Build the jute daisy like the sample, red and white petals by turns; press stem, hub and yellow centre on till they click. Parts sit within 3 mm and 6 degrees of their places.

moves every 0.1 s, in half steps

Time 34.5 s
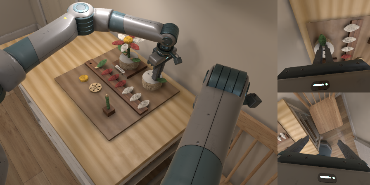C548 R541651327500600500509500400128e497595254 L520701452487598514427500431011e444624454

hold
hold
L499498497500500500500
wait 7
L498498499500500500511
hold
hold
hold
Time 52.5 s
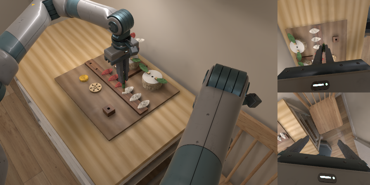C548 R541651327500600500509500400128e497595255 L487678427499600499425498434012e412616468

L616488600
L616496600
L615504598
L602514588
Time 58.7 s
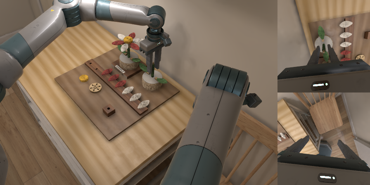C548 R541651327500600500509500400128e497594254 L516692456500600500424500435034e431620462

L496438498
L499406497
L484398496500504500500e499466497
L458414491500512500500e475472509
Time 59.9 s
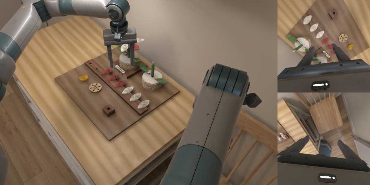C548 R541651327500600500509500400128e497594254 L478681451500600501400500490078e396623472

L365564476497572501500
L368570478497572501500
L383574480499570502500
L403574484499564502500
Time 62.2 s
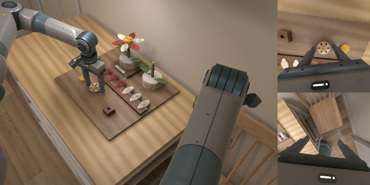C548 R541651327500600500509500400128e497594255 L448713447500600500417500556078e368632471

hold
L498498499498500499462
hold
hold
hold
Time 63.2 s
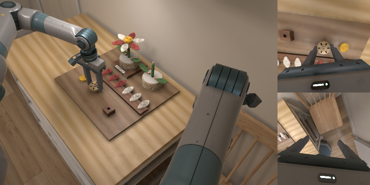C548 R541651327500600500509500400128e497594255 L449709447500600499417501556057e367632471

L568424502502502501500
L590418503
L605416502502504501500
L613418504500504500500
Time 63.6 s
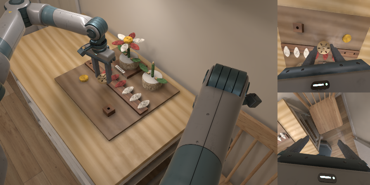C548 R541651327500600500509500400128e497594255 L462697447500600500418500557057e380628473

L616422503500504500500
L618426503501504498500e619460489
L620428502501504498500e617454484
L621430505501504498500
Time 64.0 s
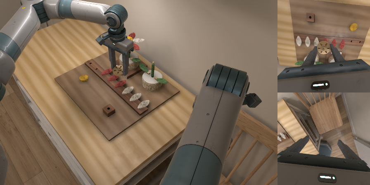C548 R541651327500600500509500400128e497594254 L481685448499600499419500559057e399622471

L624434504501504498500
L624442504501504498500
L613456504503504499500
L598472504
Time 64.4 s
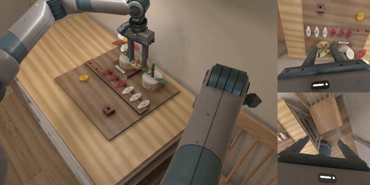C548 R541651327500600500509500400128e497595254 L501675449499600499420500560057e418616466

L568492502
L541506500501502498500
L518510499
hold
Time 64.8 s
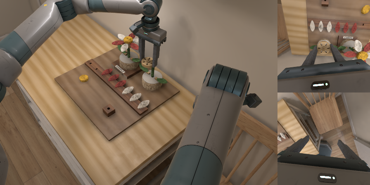C548 R541651327500600500509500400128e497594254 L511675450499600499421500561057e426615463

hold
L499498497
hold
hold
hold
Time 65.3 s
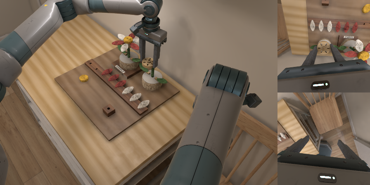C548 R541651327500600500509500400128e497594254 L511676450500600499421500561057e427615463

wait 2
L505498509
L514498519
L523500529
L526502532503500499500
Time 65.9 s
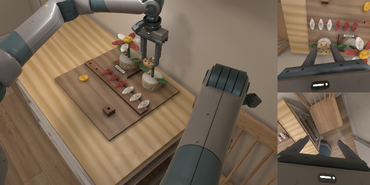C548 R541651327500600500509500400128e497594254 L513676452499600499421500562057e428615462

L521506528
L514506519
L507508509
L503510503e506498496
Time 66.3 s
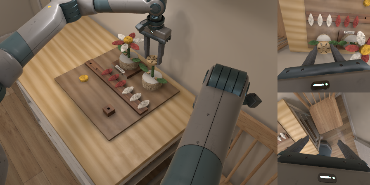C548 R541651327500600500509500400128e497594254 L516678456500600500421500561057e431615461

L501512498
L499512497
hold
hold
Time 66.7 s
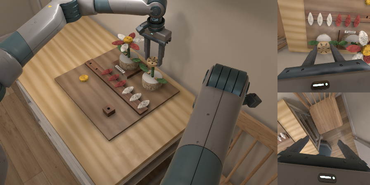C548 R541651327500600500509500400128e497594254 L516680456500600500421500562057e431615461

hold
hold
L497498497
L497502497
L499508497
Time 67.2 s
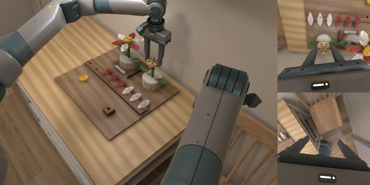C548 R541651327500600500509500400128e497594254 L516680456500600500421500562057e431615461

L498510499
L498512499
L496512498
L496516498500500500500
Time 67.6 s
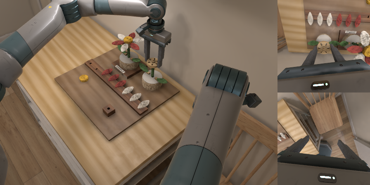C548 R541651327500600500509500400128e497594254 L516681456500600500421500562057e431616461

L496520498
L498522499
hold
hold
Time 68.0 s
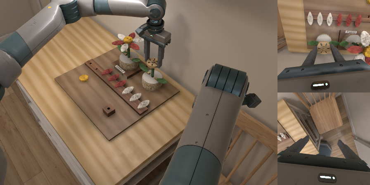C548 R541651327500600500509500400128e497594255 L516682456501600500421500562057e431616461

L496518498
L496508498
L496496498
L496494498
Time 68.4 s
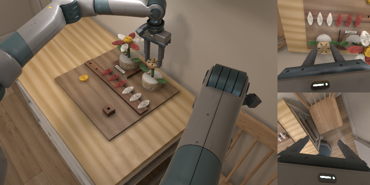C548 R541651327500600500509500400128e497595255 L516682456500600500421500562057e431616461

hold
L497492497
hold
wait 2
L497496497
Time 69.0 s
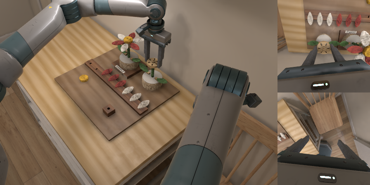C548 R541651327500600500509500400128e497594254 L516682456500600500421500562057e430616461

hold
hold
L496496498500500500500
L496496498500500500515
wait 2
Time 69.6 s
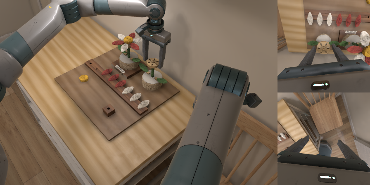C548 R541651327500600500509500400128e497594254 L516682456500600500421500562072e430616462

L499498497
L499492497
L499478497
L498458499
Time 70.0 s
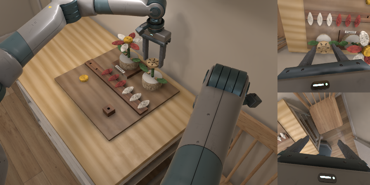C548 R541651327500600500509500400128e497594254 L516680456500600500421500562072e430616461

L499438497
L490422498
L474412500500502500500
L446410506500504500500
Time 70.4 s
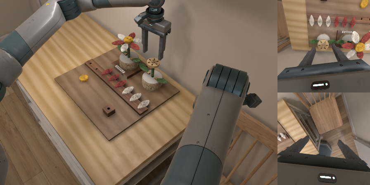C548 R541651327500600500509500400128e497594254 L514668457500600500422500562072e430613461

L409414510500506500500e434478524
L377430514500508500472
L355458516499510502500
L349498515499510502500
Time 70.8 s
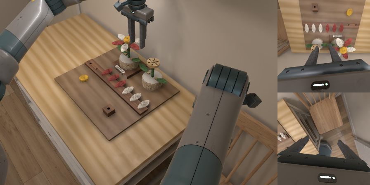C548 R541651327500600500509500400128e497594254 L495658459501600500424501566044e415611467

L358544515499510502500
L375584513499510502500
L398618510499510502500
L424636505499510502500
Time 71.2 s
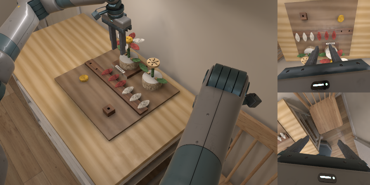C548 R541651327500600500509500400128e497595254 L476672462501600500428500570044e395621472

L445650503499510502500
L463648500499510502500
L476634501500510500500
L486610498500508500500
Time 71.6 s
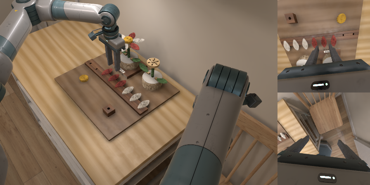C548 R541651327500600500509500400128e497595254 L470695463500600500432500574044e386627473

L492578499501506498500
L494550498500504500500
hold
L499508497
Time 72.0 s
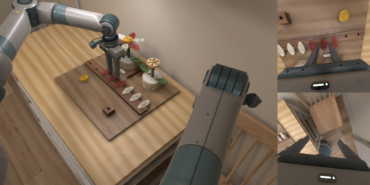C548 R541651327500600500509500400128e497595254 L470704463500600500434500575044e385629473

hold
hold
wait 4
L498510499501502498500
L498522499
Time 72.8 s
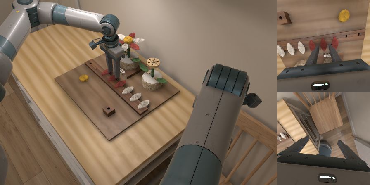C548 R541651327500600500509500400128e497595254 L470705463500600500434500575044e385629473

L498530499
L499528497
L499520497
hold
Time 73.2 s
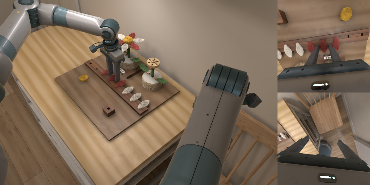C548 R541651327500600500509500400128e497595255 L470710463500600500435500576044e386629473

hold
L499498497500500500476
hold
hold
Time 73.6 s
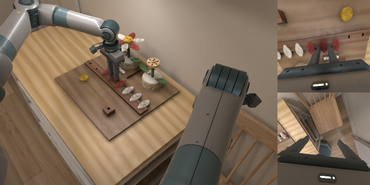C548 R541651327500600500509500400128e497595254 L470710462500600500435500576030e386629473

hold
hold
L498490499
L498478499
L498460499
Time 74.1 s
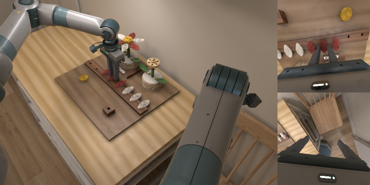C548 R541651327500600500509500400128e497595254 L470709463500600500435500576030e386629473

L497448497500498500500
L494446489500488500500
L491450479500470500500
L498448473500442500500
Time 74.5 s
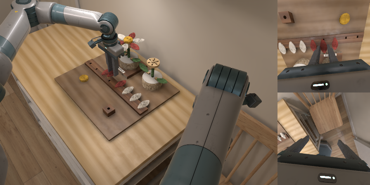C548 R541651327500600500509500400128e497595254 L469701461500600500428500569030e384628473

L510444472500416500500
L526440474500400500500e538484498
Re500500506 L537440479499392502500e548476498
L546442482500390500500
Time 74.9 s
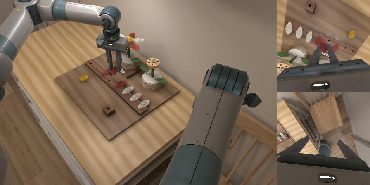C548 R541651327500600500509500400128e497594254 L473692457500600500402500522030e388626473

L549444486500388500500
L553446487500386500500
L555448488500388500500
L557450489500388500500
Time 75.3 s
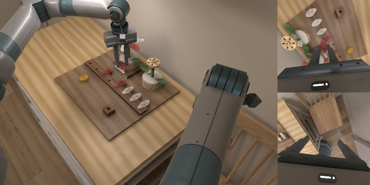C548 R541651327500600500509500400128e497594254 L482683455500600500409500459030e397623472

L558452490500388500500e564468487
L560456490500388500500
L561456493501388498500
L563460494501388498500
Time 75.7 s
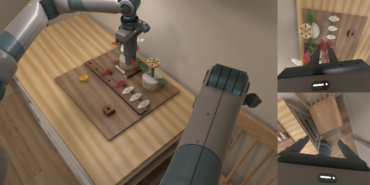C548 R541651327500600500509500400128e497594254 L492676454500600500450500413030e407618470

L563466494501390498500
L559476494500396500500e560476480
L550486495500406500500
L534496497500426500500
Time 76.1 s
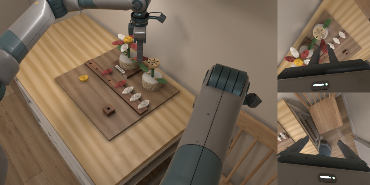C548 R541651327500600500509500400128e496594254 L502673454500600500506500400030e417614467

L520504498501448498500
hold
L501502498500488500500
L499498497500496500500
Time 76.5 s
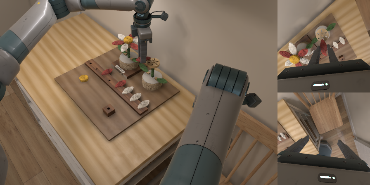C548 R541651327500600500509500400128e496594254 L504674454501600500523500403030e419614466

hold
hold
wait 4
L496500498
L496506498
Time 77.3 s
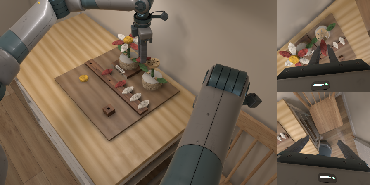C548 R541651327500600500509500400128e497594254 L504674454501600500523500403030e419614466

L496510498
L497512497499502502500
L499512497
L499512497
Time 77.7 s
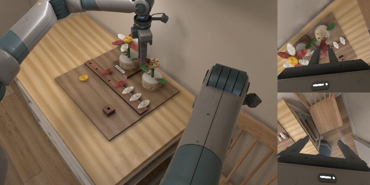C548 R541651327500600500509500400128e497594254 L504676454500600499522500402030e419615466

L499512497
L497512497
L496514498
hold
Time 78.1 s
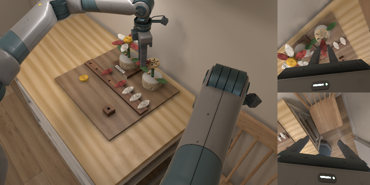C548 R541651327500600500509500400128e497594254 L504679453500600499522499402030e419615466

L498504499
hold
hold
L498498499503498499510
L498498499503498499509
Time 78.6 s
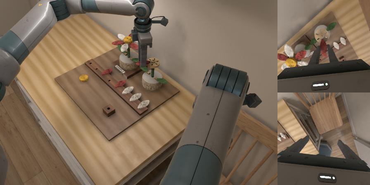C548 R541651327500600500509500400128e496594254 L504679454500600499522500402030e419616466

hold
L497498497500500500500
L497490497
L497472497
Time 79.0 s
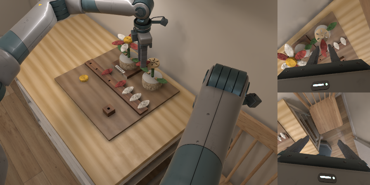C548 R541651327500600500509500400128e496594254 L504679454500600500523500403039e419616466

L494452493
L479442483500494500500
L460450466500488500500
L437484448500478500500e460498512
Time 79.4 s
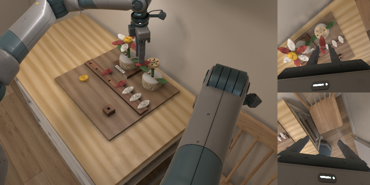C548 R541651327500600500509500400128e497594254 L500671451500600500526500404039e417614466

L424524438500470500505
L429566442500464500500
L441596454499462502500
L461616469499460502500
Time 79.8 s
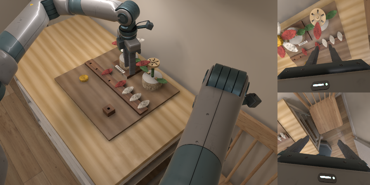C548 R541651327500600500509500400128e496594255 L489682442500600501545501411044e409617469

L478622480497462501500
L489612491498464499500
L495594496498468499500e504516500
L500566500500476500500e509512499
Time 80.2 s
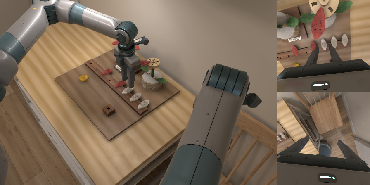C548 R541651327500600500509500400128e496594255 L488700441500600500562500421044e408623470

L502542501500484500500e514506497
hold
L500508500501496498500
hold
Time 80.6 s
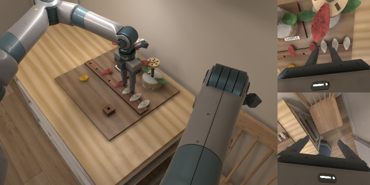C548 R541651327500600500509500400128e497594254 L488704441500600500566500425044e409623470

hold
hold
hold
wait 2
L497508497500502500500
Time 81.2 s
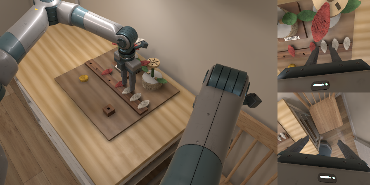C548 R541651327500600500509500400128e497594254 L488705441500600500566500425044e409623470

L497520497
L497530497
L499528497500502500500
L498520499
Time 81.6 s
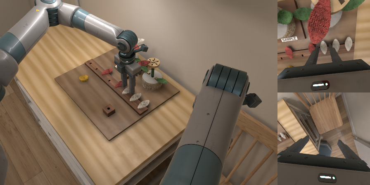C548 R541651327500600500509500400128e497594254 L488709441500600500565500424044e409624470

L499510497
hold
L498500499500500500476
L498498499
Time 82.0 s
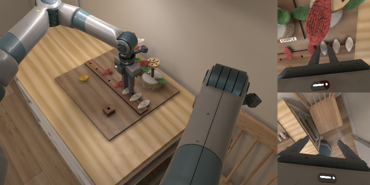C548 R541651327500600500509500400128e497594254 L488710441500600500565500424030e409625470

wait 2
L499496497
L499488497
L499478497
L499462497
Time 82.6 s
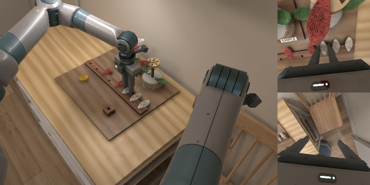C548 R541651327500600500509500400128e497594254 L488709441500600500565500424030e409625470

L496448498500502500500
L495440496500514500500
L496436494500532500500
L497432492500564500500
